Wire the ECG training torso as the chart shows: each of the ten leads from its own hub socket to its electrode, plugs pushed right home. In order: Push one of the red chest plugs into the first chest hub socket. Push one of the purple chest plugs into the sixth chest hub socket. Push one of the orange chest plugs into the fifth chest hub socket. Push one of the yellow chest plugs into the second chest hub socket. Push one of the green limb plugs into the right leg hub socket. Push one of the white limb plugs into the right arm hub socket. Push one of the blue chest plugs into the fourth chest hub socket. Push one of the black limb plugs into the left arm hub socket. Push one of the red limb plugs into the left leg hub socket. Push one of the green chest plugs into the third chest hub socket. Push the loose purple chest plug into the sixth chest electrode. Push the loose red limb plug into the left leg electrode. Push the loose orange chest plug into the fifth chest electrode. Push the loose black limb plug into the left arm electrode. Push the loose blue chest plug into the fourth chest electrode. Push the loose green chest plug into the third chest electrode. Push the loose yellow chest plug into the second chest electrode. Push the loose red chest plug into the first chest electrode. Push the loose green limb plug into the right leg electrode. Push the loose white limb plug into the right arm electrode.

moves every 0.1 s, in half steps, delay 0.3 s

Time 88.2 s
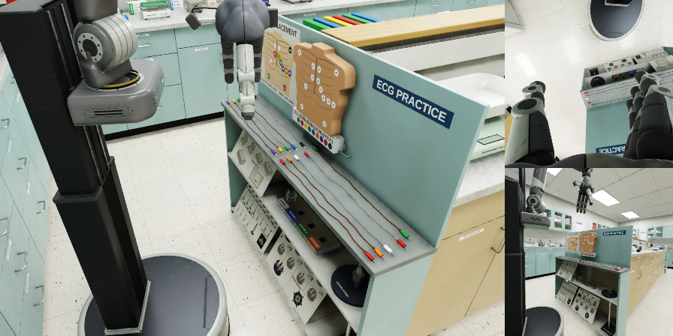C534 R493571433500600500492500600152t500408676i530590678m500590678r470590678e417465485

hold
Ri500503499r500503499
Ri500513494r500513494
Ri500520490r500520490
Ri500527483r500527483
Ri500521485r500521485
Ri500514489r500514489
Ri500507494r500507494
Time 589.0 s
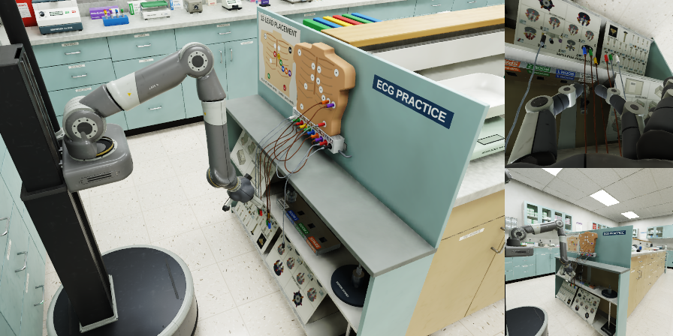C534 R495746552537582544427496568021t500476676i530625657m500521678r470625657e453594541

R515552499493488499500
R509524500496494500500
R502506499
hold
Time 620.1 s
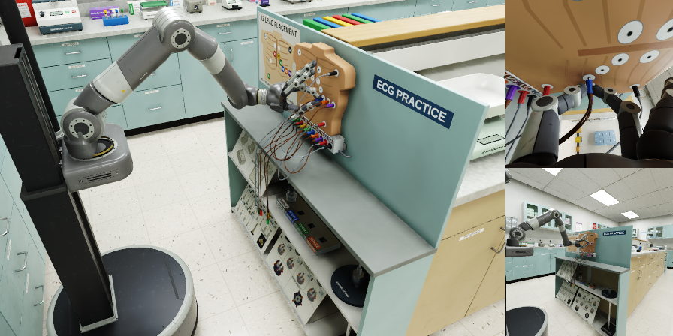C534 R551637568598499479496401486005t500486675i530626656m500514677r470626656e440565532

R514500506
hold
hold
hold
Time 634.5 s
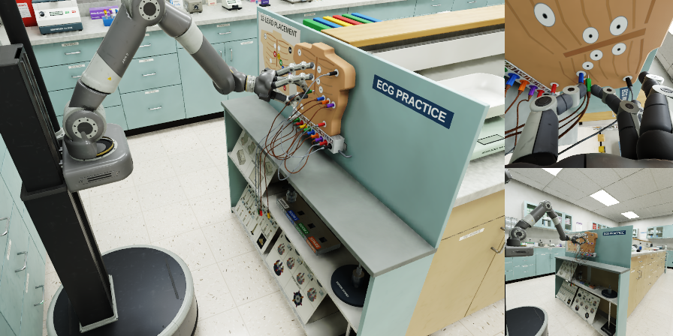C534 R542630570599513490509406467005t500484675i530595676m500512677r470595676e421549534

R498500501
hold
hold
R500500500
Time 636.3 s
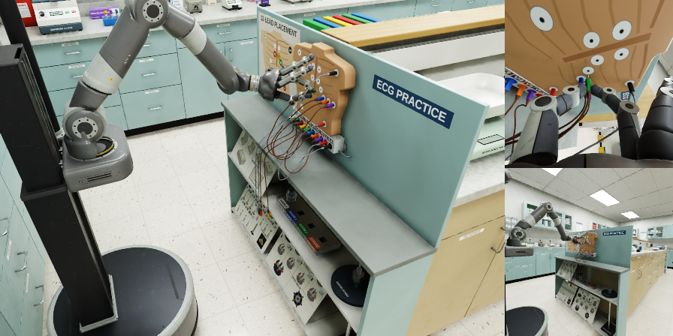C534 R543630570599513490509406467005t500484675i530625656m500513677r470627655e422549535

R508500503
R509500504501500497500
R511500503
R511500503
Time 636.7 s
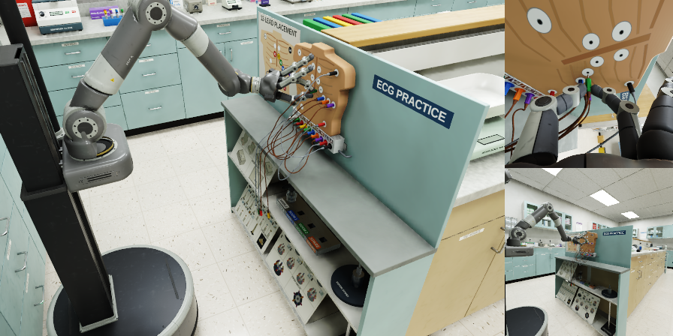C534 R545630571599509490505406465005t500484675i530626656m500513677r470627655e424551536

R506498503
hold
R505498502
hold
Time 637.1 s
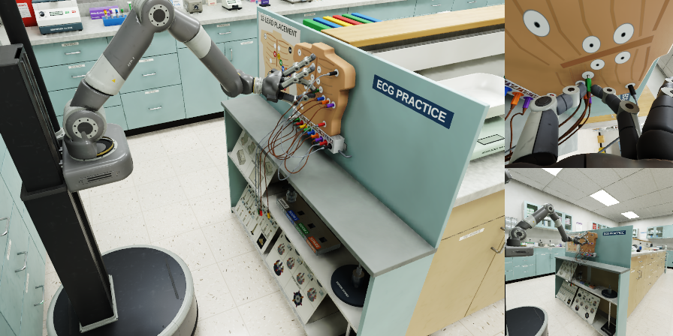C534 R547630572599509490505406465005t500484675i530626656m500513677r470627655e425552536

hold
hold
R506498503
R509498504
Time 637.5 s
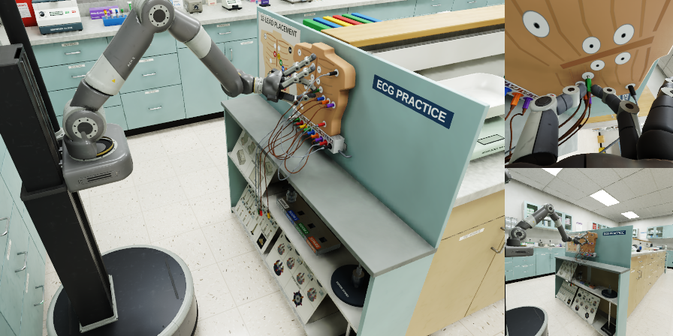C534 R547630572599509490505406465005t500484675i530626656m500513677r470627655e425552536

R513498507
R514498506
R517498507
R518498509
R518498509
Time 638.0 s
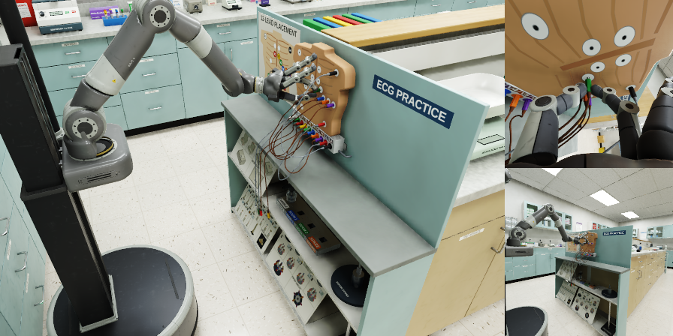C534 R548630572599509490505406465005t500485674i530626656m500513677r470627655e426553537

hold
hold
hold
hold
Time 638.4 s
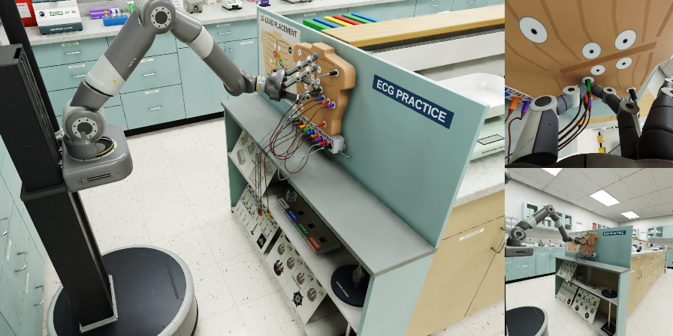C534 R549630573599509490505406465005t500485674i530626656m500513677r470627655e427554537

R511500503t500513495i500501499m500478490
R508500503t500501500i500501500m500499500
R505500502t500498500m500501500
R502498499t500497500m500502500
R484498499t500496500i500501499m500502500
R458498502t500494500m500505499
R429500508496498502500t500495501i500501499m500505500r500499501
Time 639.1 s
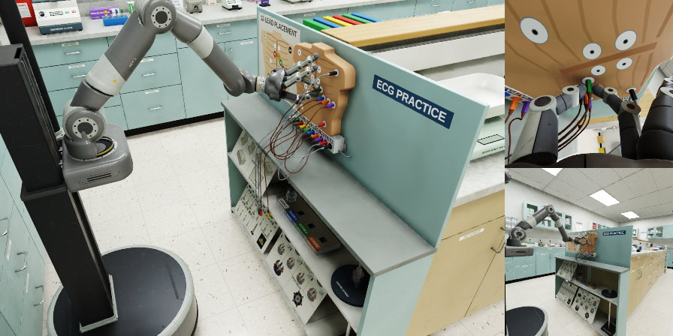C534 R549630573599509490505406465010t500483675i530624657m500516678r470627655e426553537

R411504511492498502500e462472497
R398508513488496502500
R396514512486494503500r500499501
R397520514482494505500
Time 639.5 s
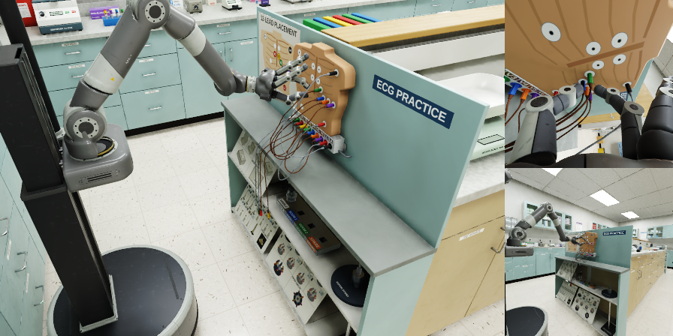C534 R535630575599509491506406468020t500478675i530623658m500521678r470626656e420549537

R400530516480492504500
R411550520475486504500
R424568519472482508500
R436578520472482508500
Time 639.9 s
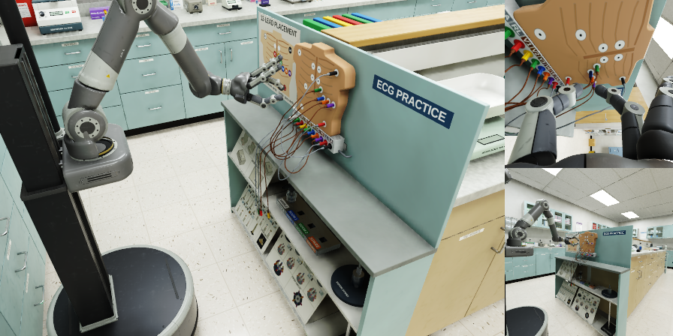C534 R510636578599511497511402483021t500477676i530623658m500521678r470625657e411544538

R443580521471480506500e528528528
R447582519471478509500e532530526
R448582518471478509500e527530529
R448580521472478508500e524534533
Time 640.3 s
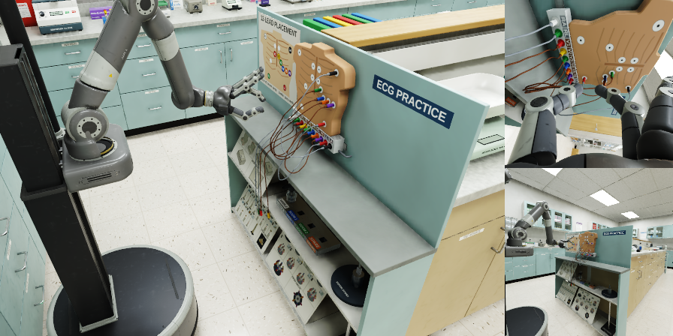C534 R497651583598516508516401504021t500477676i530623658m500521678r470625657e414548544

R448580521472478508500e524536533
R448578518471478509500e523538535
R448580518471478509500e521538536
R453578518472478508500e519542535
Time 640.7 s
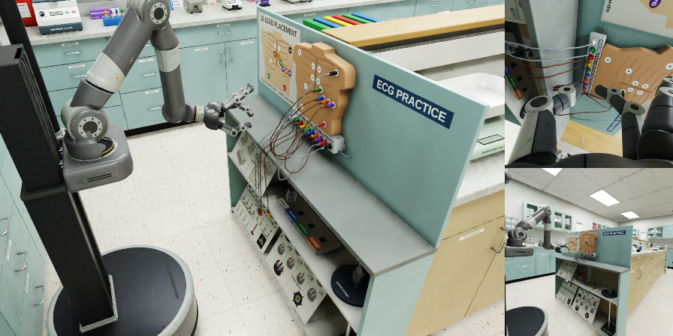C534 R485669587595525519519406529021t500477676i530623658m500521678r470625657e420556552

R459574517472478508500e518540529
R470566511474476507500
R481558508475474504500
R491552505474474502500
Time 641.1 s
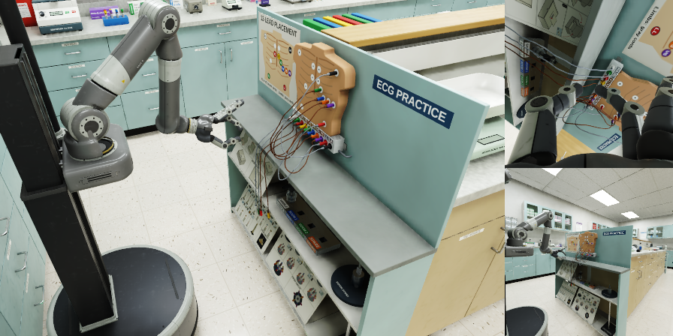C534 R475687592589535528517416552021t500477676i530623658m500521678r470625657e424565560

R498546501476474501500
R502542499477472503500
R504540498477472503500
R504540498476472501500
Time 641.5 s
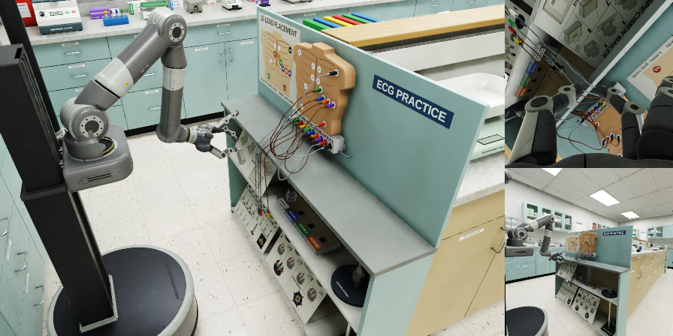C534 R472700593581544539504430571021t500477676i530623658m500521678r470625657e428572563

R504540500476472501500
R505538502476472501500
R504538500476472501500
R504538500479472502500
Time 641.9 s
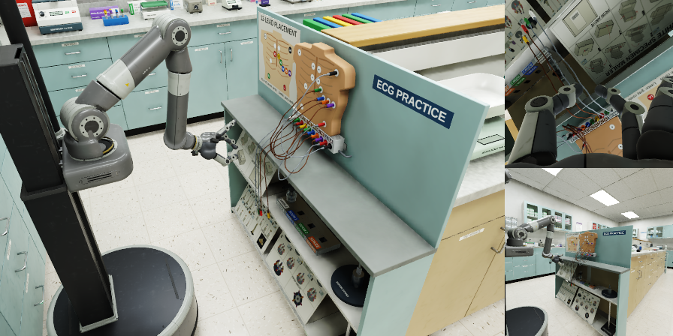C534 R473708593573551546489443581021t500477676i530623658m500521678r470625657e431575563

R504538500477472503500
R504538500476474501500
R504538503476474501500
R505538502476472501500
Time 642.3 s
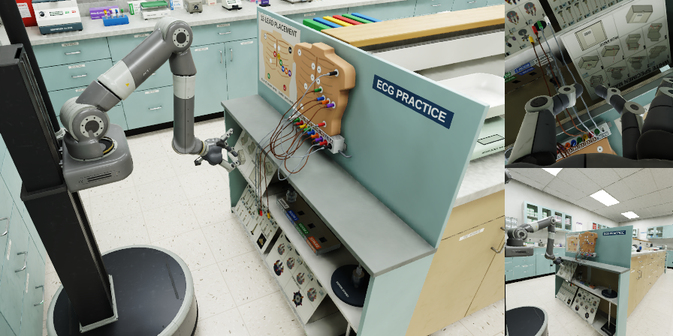C534 R473717593562560550471458586021t500477676i530623658m500521678r470625657e431577564

R504538500476472501500
R503538501476474501500
R504540503476474501500
R505544502476472501500
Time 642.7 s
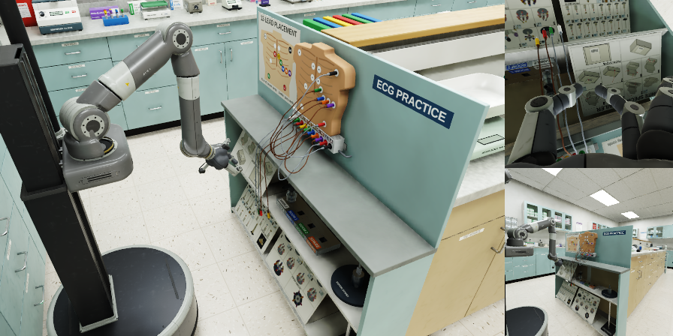C534 R474726594551569550452474584021t500477676i530623658m500521678r470625657e430580568

R507548501476472501500
R512558501478472500500
R516570501479472500500
R521582500481474499500
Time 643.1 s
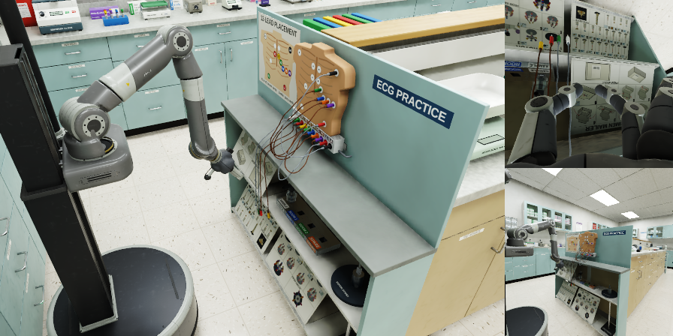C534 R475738594539580546433491574021t500477676i530623658m500521678r470625657e430586572

R524584499486476499500
R521570498490480498500
R516548496493488499500
R506524499496494500500
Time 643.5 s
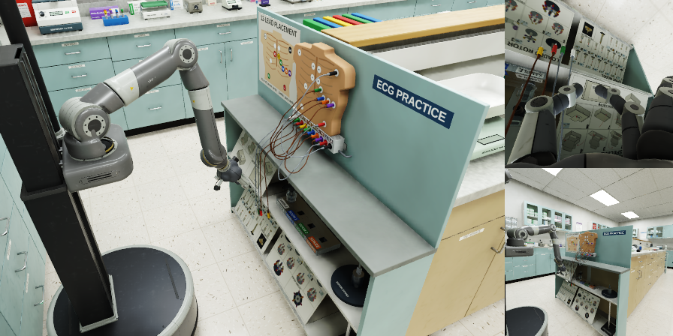C534 R480756594531585543419500559021t500477676i530623658m500521678r470625657e433601576

hold
hold
hold
hold
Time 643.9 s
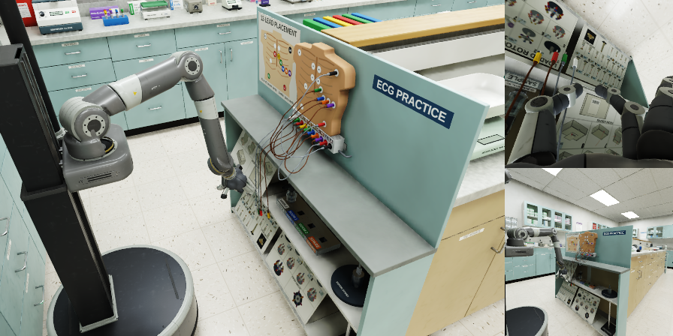C534 R481761594530586542417502556021t500477676i530623658m500521678r470625657e435607576

R507510492504504495500
R514520479511508490500
R521534466515512485500
R527544457520514483500
R530550450525516478500
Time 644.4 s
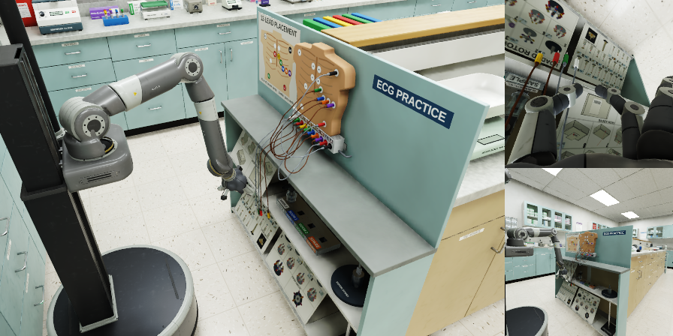C534 R483763592534583544419502558021t500477676i530623658m500521678r470625657e436611576

R534550448526518477500
R534550448525518478500
R531550447525518478500
R529548451523518479500
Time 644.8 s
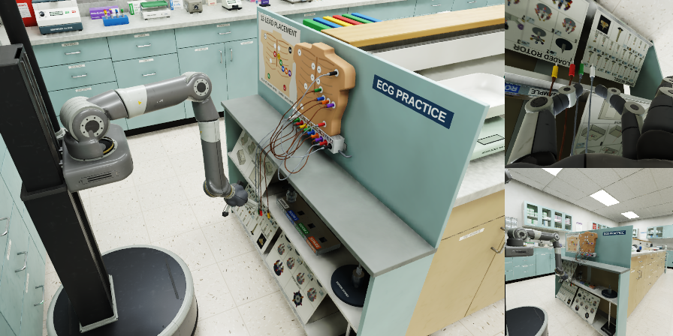C534 R490773582551569551427503568021t500477676i530623658m500521678r470625657e445629567

R528542458519514481500
R526530477515510485500
R526518493510506493500
R526508507504504495500
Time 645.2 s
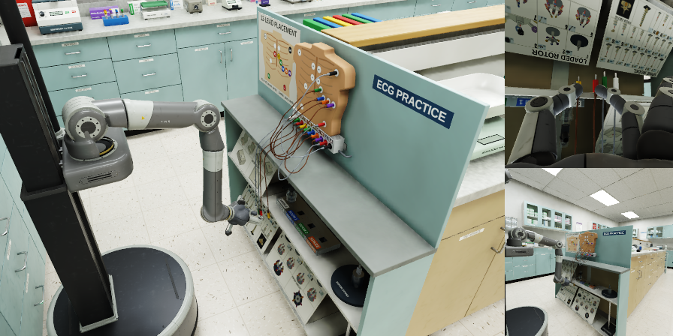C534 R497783572566552554436501577021t500477676i530623658m500521678r470625657e450650552

R524504515
R523502517
R524500519
R523500517
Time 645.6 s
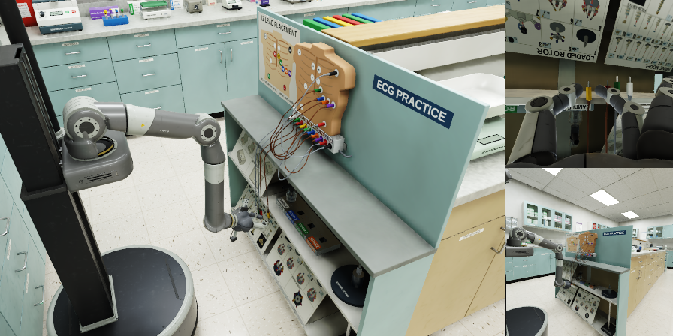C534 R503786573570547554439500579021t500477676i530623658m500521678r470625657e450656549

R520500517
R512500510
hold
hold
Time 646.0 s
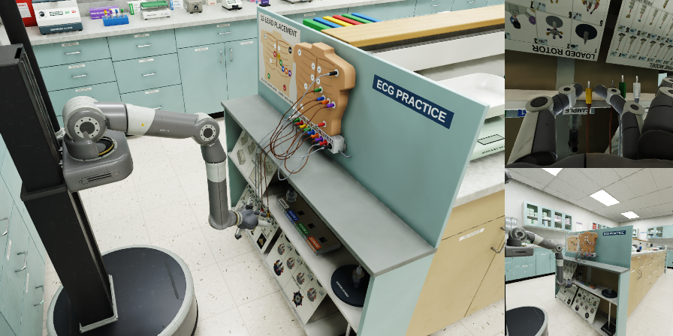C534 R508786577570547554439500579021t500477676i530623658m500521678r470625657e449656551

hold
hold
hold
hold
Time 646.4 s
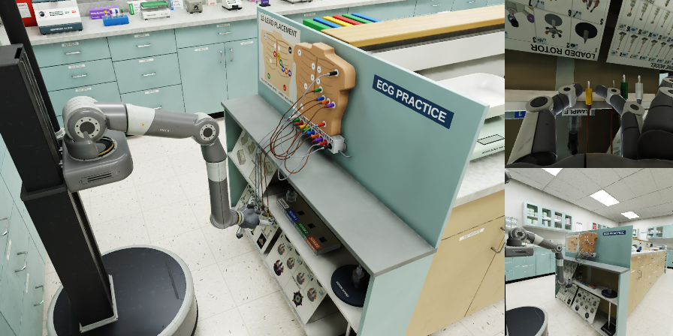C534 R508786577570547554439500579021t500477676i530623658m500521678r470625657e449656551

hold
hold
hold
hold
R497498499501498502500t500504500m500495500
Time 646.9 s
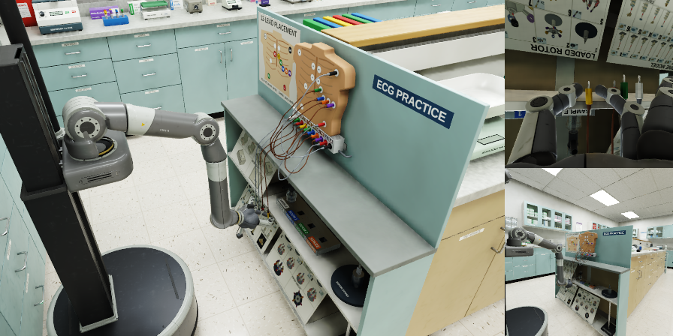C534 R508786577570547554439500579021t500477676i530623658m500521678r470625657e449656551

R496496497
Rt500504500m500495500
Rt500504500m500495500
Rt500504500m500495500
Rt500504500m500495500
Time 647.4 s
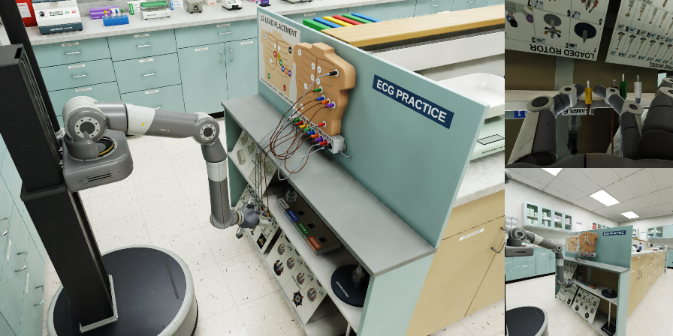C534 R508785577569547555438500579014t500480676i530623658m500517678r470625657e449655551

Rt500509496i500499500m500485493r500498502
Rt500519491i500496503m500470483r500495505
Rt500527485i500493505m500459473r500491508
Rt500526486i500494505m500460475r500491507
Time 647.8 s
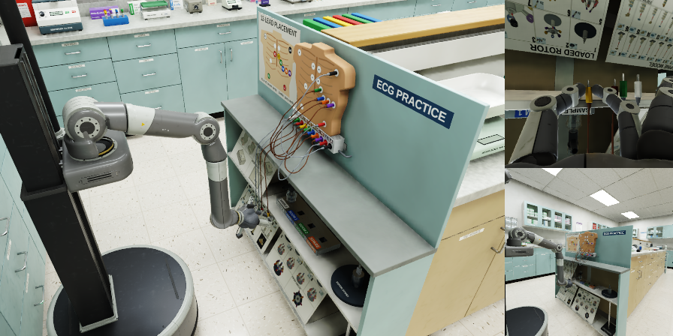C534 R508785577569547555438500579009t500482676i530623659m500515679r470625657e449655551

Rt500526486i500496503m500460475r500492506
Rt500526487i500498502m500459475r500492506
Ri500498501r500492505
Ri500498501r500492505
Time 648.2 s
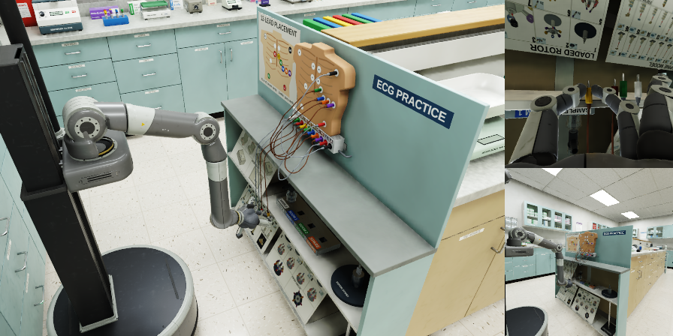C534 R508785577569547555438500579005t500484675i530611668m500513677r470615665e449655551

Ri500497502
Ri500495503r500494503
R497500499
R486500494i500498501r500495503
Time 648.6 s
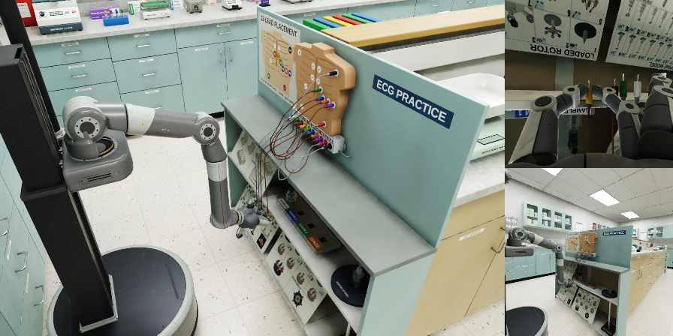C534 R508785577569547555438500579005t500485675i530608670m500513677r470606671e449655551

R475500486i500498501r500495502
R468498483
R471500484i500497501r500497501
R482500491r500497501
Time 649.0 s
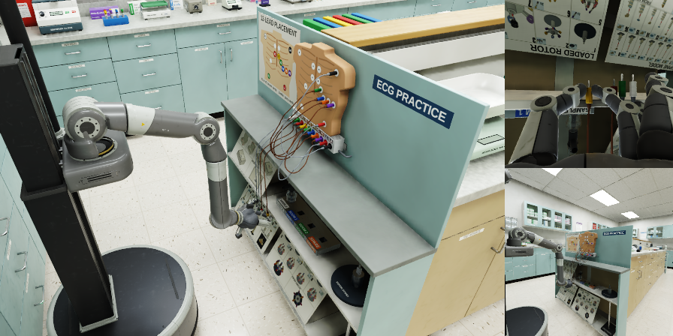C534 R506786576569547555438500579005t500485675i530604673m500513677r470600674e450655550

R494500497i500497501
R500500500i500496502
Ri500495502
hold
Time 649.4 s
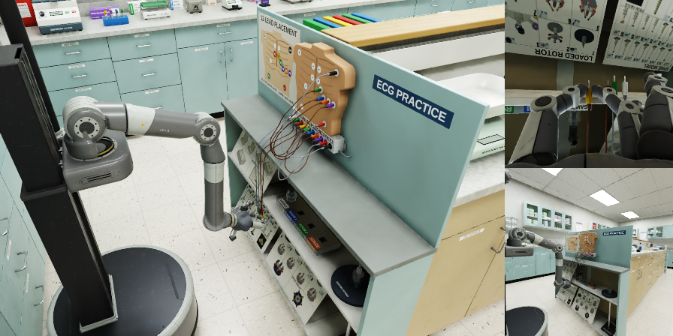C534 R501785573569547555438500579005t500485675i530600674m500513677r470595676e450655549

Rt500520491m500468483
Rt500507497i500502499m500488495
Rt500499500i500503499m500501500
Rt500498500m500502500
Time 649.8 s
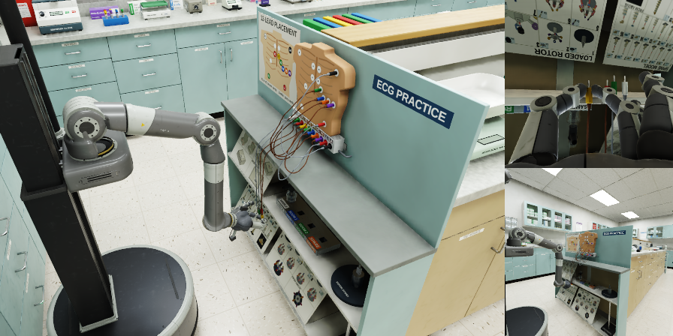C534 R501785573569547555438500579005t500484675i530595676m500513678r470595676e450655549

Rt500497500m500502500
Rt500496500m500503500
Rt500493500i500513493m500506499r500514493
Rt500495501i500516490m500505500r500517491
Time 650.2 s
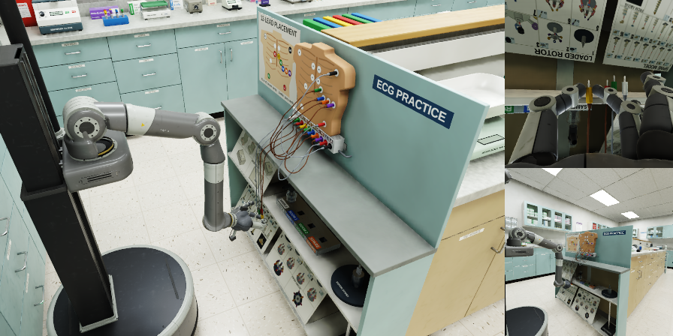C534 R501785573569547555438500579011t500482675i530598675m500516678r470595676e450655549

Ri500516490r500517490
Ri500514490r500516489
Ri500511491m500501500r500513490
Rr500509492
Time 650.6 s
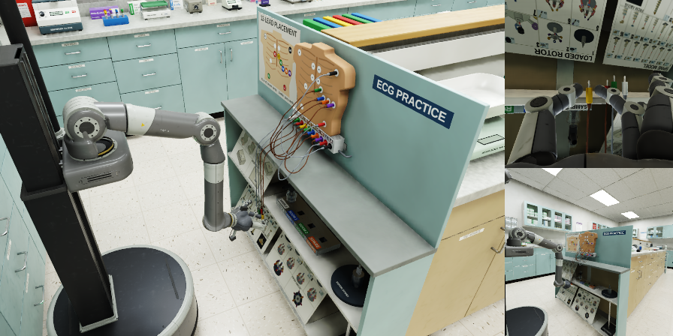C534 R501785573569547555438500579021t500476676i530613666m500521678r470610668e450655549

Ri500504496r500505496
hold
Rr500501499
hold
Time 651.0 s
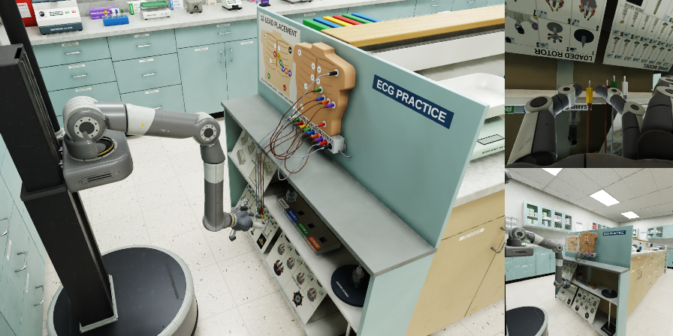C534 R501785573569547555438500579023t500476676i530620661m500522678r470623658e450655549

Rr500500499
Rr500505496
Rr500505496
hold
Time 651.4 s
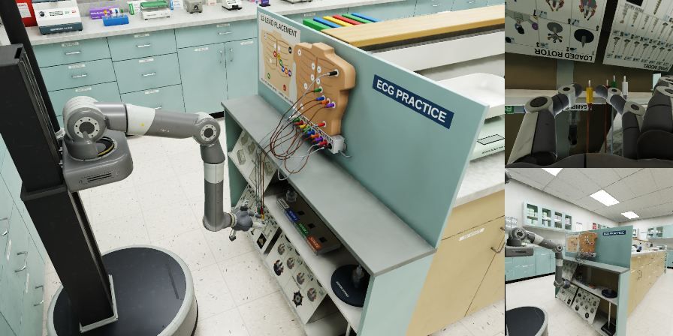C534 R501785573569547555438500579023t500476676i530620661m500522678r470620661e450655549

R503496501490494507500r500502498
R503490501483488516500
R504486503479484520500
R504488503475484522500
